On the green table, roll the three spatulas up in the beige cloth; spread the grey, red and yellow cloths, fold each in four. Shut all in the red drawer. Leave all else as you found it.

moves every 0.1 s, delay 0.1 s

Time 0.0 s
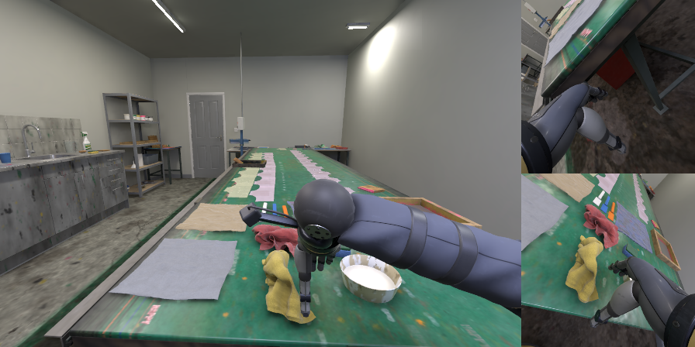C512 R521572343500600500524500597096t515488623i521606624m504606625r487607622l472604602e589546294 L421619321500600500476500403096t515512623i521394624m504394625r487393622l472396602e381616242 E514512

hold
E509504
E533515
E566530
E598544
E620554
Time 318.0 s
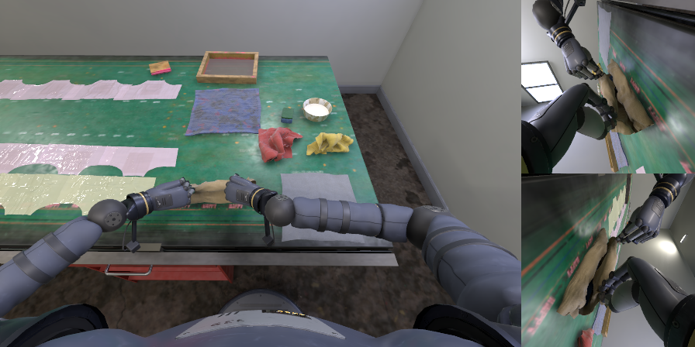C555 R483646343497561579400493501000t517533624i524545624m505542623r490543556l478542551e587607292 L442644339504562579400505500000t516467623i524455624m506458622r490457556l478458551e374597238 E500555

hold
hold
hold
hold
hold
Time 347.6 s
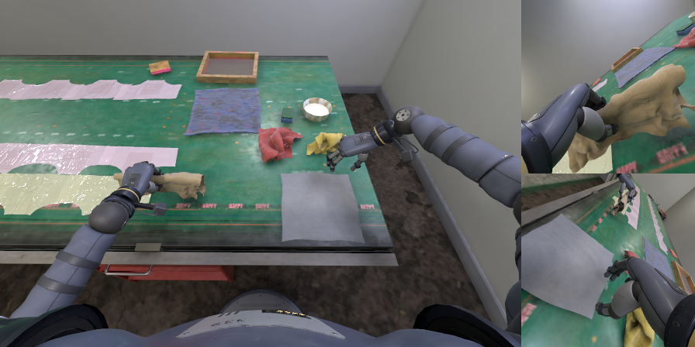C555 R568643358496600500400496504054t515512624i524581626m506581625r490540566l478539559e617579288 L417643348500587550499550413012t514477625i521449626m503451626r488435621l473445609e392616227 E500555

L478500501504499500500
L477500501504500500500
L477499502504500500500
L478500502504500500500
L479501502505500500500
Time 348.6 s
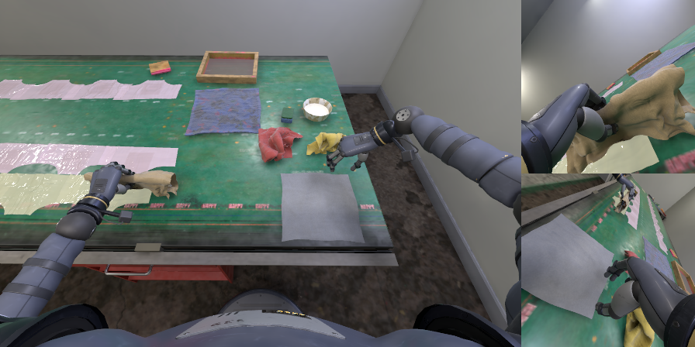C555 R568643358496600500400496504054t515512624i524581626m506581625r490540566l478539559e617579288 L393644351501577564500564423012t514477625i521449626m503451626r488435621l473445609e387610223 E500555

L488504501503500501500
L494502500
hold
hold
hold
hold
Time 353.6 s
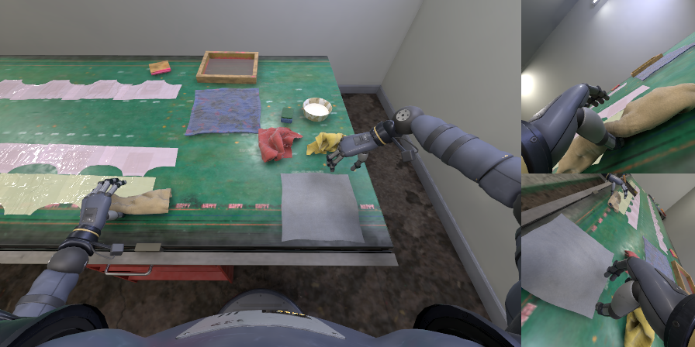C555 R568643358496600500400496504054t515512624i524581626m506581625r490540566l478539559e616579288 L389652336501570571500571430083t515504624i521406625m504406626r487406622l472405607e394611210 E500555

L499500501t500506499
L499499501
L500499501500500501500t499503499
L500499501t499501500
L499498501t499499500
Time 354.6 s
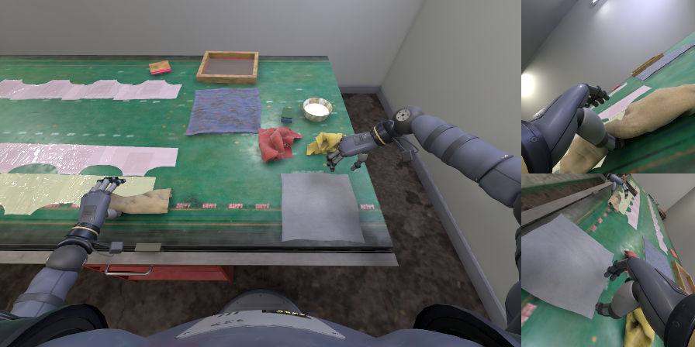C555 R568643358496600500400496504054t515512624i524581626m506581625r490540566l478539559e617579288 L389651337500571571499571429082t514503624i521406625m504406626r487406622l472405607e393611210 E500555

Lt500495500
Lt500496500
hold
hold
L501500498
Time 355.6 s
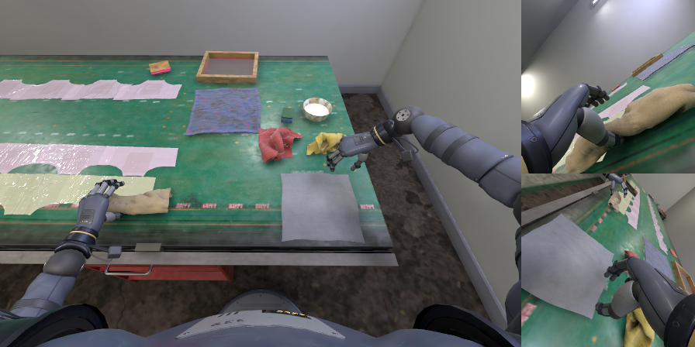C555 R568643358496600500400496504054t515512624i524581626m506581625r490540566l478539559e617579288 L389650333500571571499571429078t515499625i521406625m504406626r487406622l472405607e394610208 E500555

L500500491t500501500
L500500491
L500501491
L501500491
L501500492t500501500
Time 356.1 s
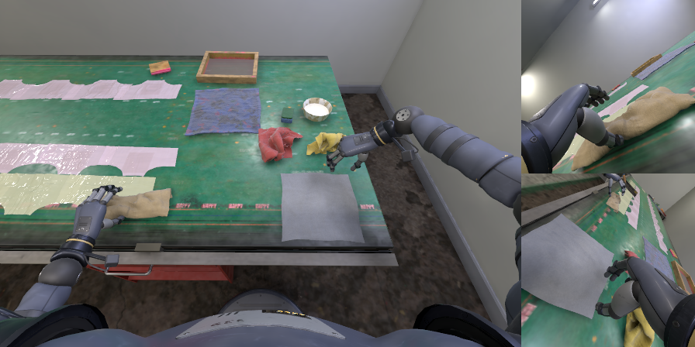C555 R568643358496600500400496504054t515512624i524581626m506581625r490540566l478539559e617579288 L389651328500571571499571429079t515500625i521406625m504406626r487406622l472405607e395608203 E500555

L500500494
hold
hold
hold
L500495497498500499500
L500489493497500499500
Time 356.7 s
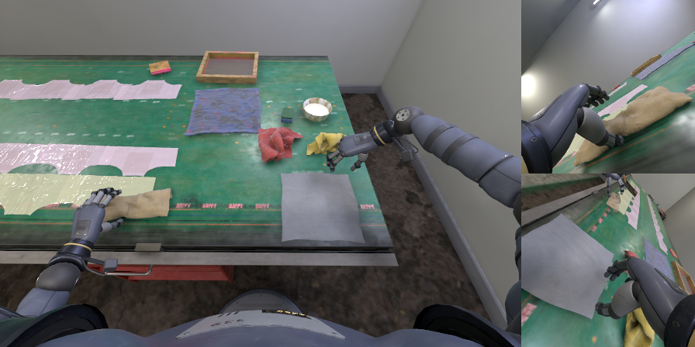C555 R568643358496600500400496504054t515512624i524581626m506581625r490540566l478539559e617579288 L389651326500571571499571429080t515501625i521406625m504406626r487406622l472405607e396607202 E500555

L500483493496500500500
L500479495494499500500
L503478498493500500500
L507478500493500500500
L511478502493500500500
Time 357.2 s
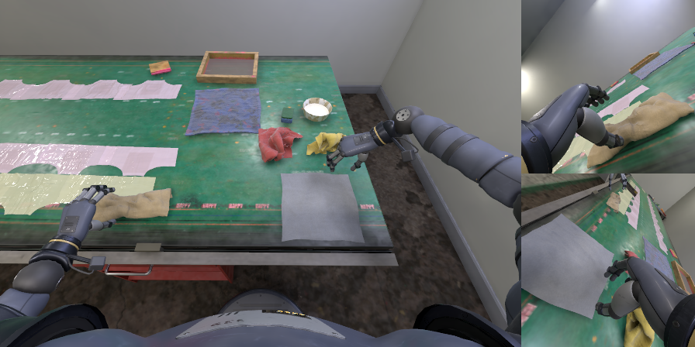C555 R568643358496600500400496504054t515512624i524581626m506581625r490540566l478539559e617579288 L390640323501578563500563422080t515501625i521406625m504406626r487406622l472405607e388596198 E500555

L514479502492500500500
L513482502493500500500
L511487501495500500500
L506492501
L502498500499500500500
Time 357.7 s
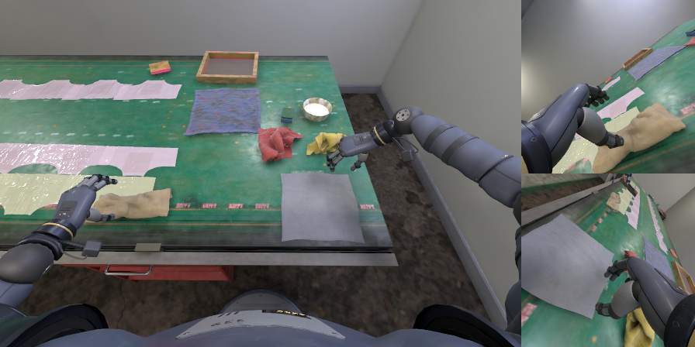C555 R568643358496600500400496504054t515512624i524581626m506581625r490540566l478539559e617579288 L396632324500585553500553415080t515501625i521406625m504406626r487406622l472405607e382590200 E500555

L500500500
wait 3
Li500499500
Lt500503500i501496501m501498500r500507499l500501500
Lt500507499i502492500m501494500r500527492l502520504
Lt500509499i502492500m502490500r502551467l506547492
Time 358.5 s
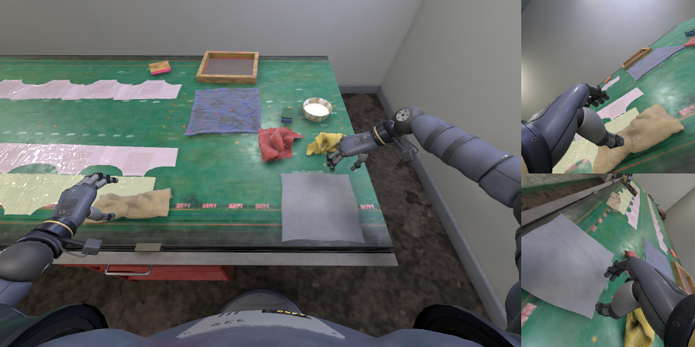C555 R568643358496600500400496504054t515512624i524581626m506581625r490540566l478539559e617579288 L396631324500585552500552415084t515503625i521402626m504405626r487411621l473406607e381590200 E500555

Lt500508499i502493499m502490500r503544451l507554466
Lr502522459l503532454
Lr501504480l501508466
Ll500499484
Lr500500498l501500497
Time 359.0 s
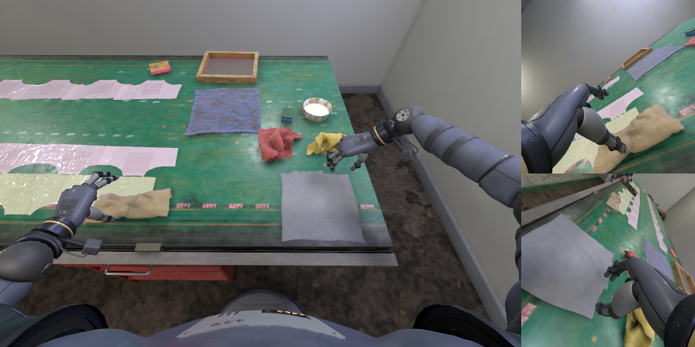C555 R568643358496600500400496504054t515512624i524581626m506581625r490540566l478539559e617579288 L396631324500585552500552415096t515512623i524395624m506394626r490460571l478462566e381590200 E500555

R500500499500501500500t500497500i500503500m500503500 L504500500t500489501i500511501m500507499r500500496l500499496e499499501
R501498497500504500500 L514500501499500500500t500484501i500516501m500512499e500503504
R502496495499508500500 L525499502497500500500t500486501i500514501m500512500e503511507
R503495492499511500500 L535499503495500499500t500489500i500511500m500513500
R503495491499513500500 L542499503495501499500i500505500m500511500
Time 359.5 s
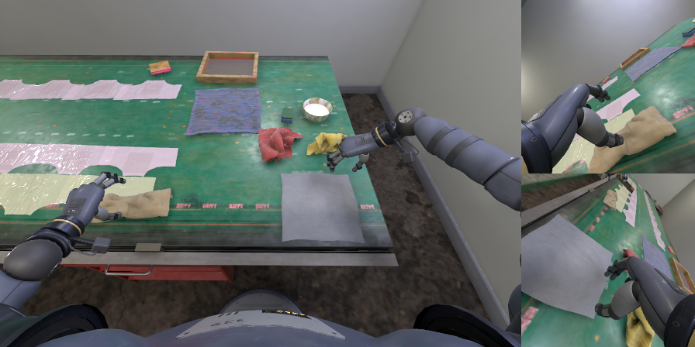C555 R568642357496600500401497510059t515510624i524584626m506584625r490540566l478539559e619578286 L402631324500586551500551414076t515497624i524409625m506405625r490460567l478461560e382592202 E500555

R503495491499514500500 L543499503495501499500i500504500m500505500
R503495491499514500500 L543499504495500499500t500498500i500501500
R502496491500513500500 L542499504495500499500t500494500i500503500m500501500r500499498l501500499
R502497492500513500500 L542499504494500499500t500499500i500501500m500501500r500500499l501500500
R503498492499514500500 L542500504494501499500m500502500
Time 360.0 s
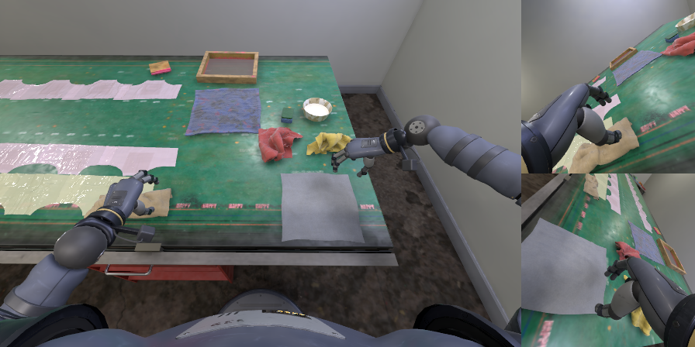C555 R570640352497600499407497536059t515510624i524584626m506584625r490540566l478539559e626574277 L426631326502591542501542409060t515490624i524416625m506414625r490460566l479461559e388606212 E500555

R503498491499514500500 L542500504495501499500i500499500r500500501
R503498491499514500500 L541499504495500499500t500502500
R503498492499514501500 L541499504495500499500
R502499492499514501500 L540500504495501499500e531522530
R502500492499513500500 L540500504495501499500e532519530
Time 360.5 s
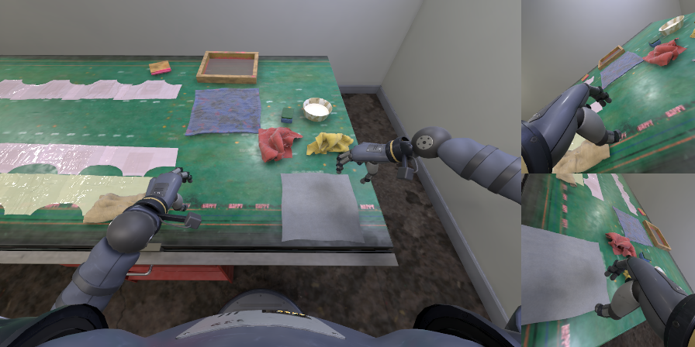C555 R571638347496600498421498562059t515510624i524584626m506584625r490540566l478539559e631570268 L451631328504595532501532405060t515491624i524416625m506416625r490460566l479461559e406625232 E500555

R502500492499514500500 L540500504495500499500
R502500492499514500500 L540499505495500499500
R503500492500514501500 L540499505495501499500
R503500492500514501500 L539500504495501499500e532507526
R502501491499514501500 L538502504495500499500e521502531
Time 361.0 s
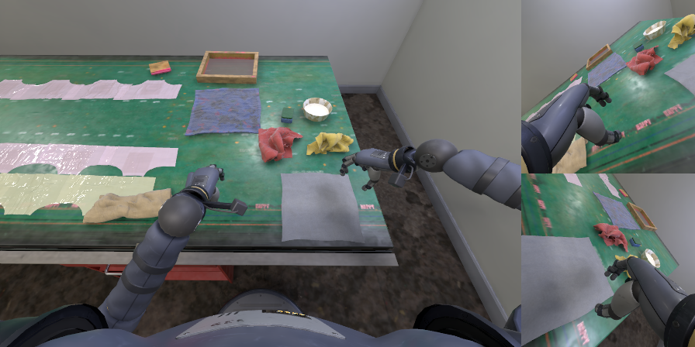C555 R573638343495600499440498580059t515510624i524584626m506584625r490540566l478539559e633567261 L474631330505597522501522402060t515491624i524416625m506416625r490460566l479461559e426632247 E500555

R501503492499514501500 L538505504495500499500e512497535
R501506493499515500500 L538509505495501499500e509495534
R502509493499515500500 L537514505495501499500e512496528
R502511492500514501500 L537517505496500499500e520499518
R502512492500514501500 L537519505496500499500
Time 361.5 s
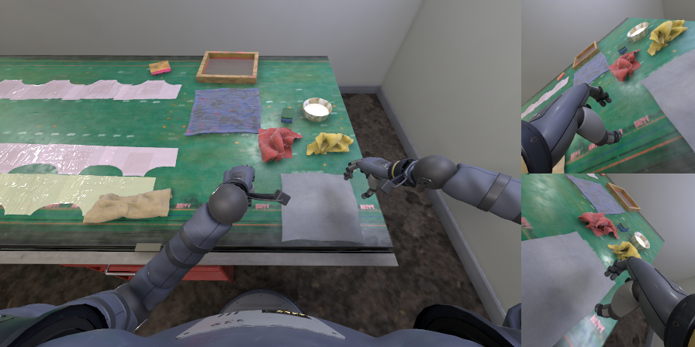C555 R573641339494600499462499593059t515510624i524584626m506584625r490540566l478539559e634567258 L493635332506599514500514401060t515491624i524416625m506416625r490460566l479461559e432631261 E500555

R502514493500515501500 L537521504496500499500
R501516493500515501500 L537523505496501499500
R501517493500514501500 L536524506496501499500
R501516494500513501500 L533523505496500498500e517495513
R501513495500511500500 L526519503497500498500e507493519
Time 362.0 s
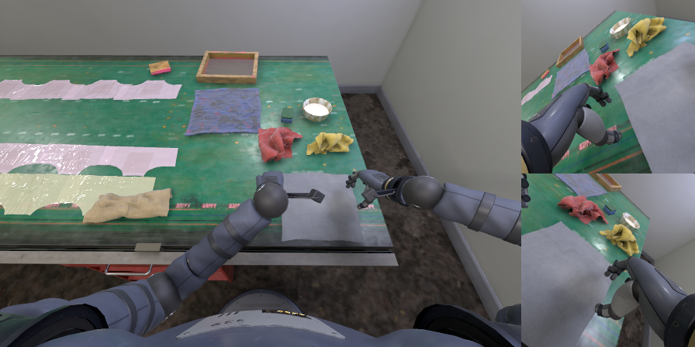C555 R574650334491600501491498600059t515510624i524584626m506584625r490540566l478539559e633572257 L516649334508600505500505400060t515491624i524416625m506416625r490460566l479461559e449630267 E500555

R500509496500508500500 L517513503498500499500e503494516
L508506501
hold
hold
hold
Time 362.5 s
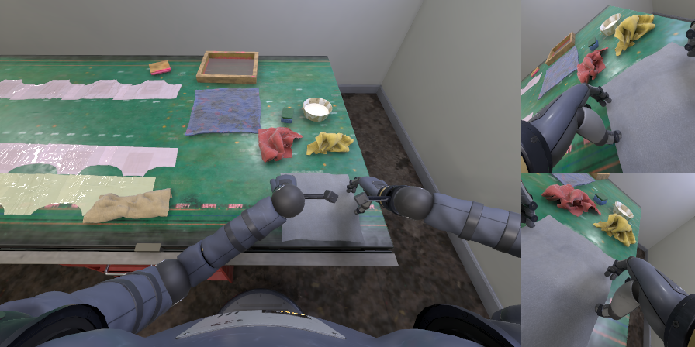C555 R575653333491600502501498600059t515510624i524584626m506584625r490540566l478539559e633573257 L522653335509600502500502400060t515491624i524416625m506416625r490460566l479461559e450628271 E500555

hold
hold
L499499500
L499499500
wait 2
R500502500 L500502501
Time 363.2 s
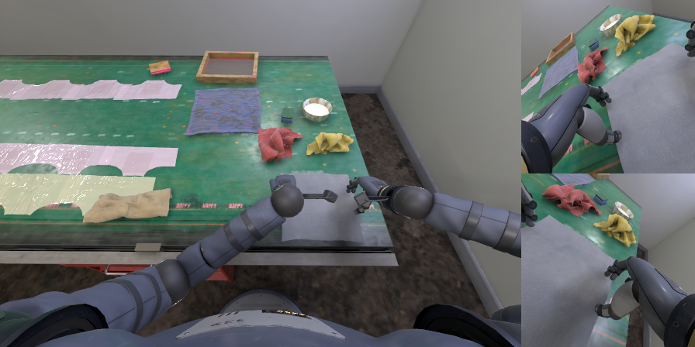C555 R574653333491600502501498600059t515510624i524584626m506584625r490540566l478539559e633573257 L522653335509600502500502400060t515491624i524416625m506416625r490460566l479461559e449628271 E500555

R500504500 L500505500
R500507500 L500507500
R500508500e498503503 L501508500
R500509500e499502503 L501508500499501500500
R500508500e498503503 L501508500
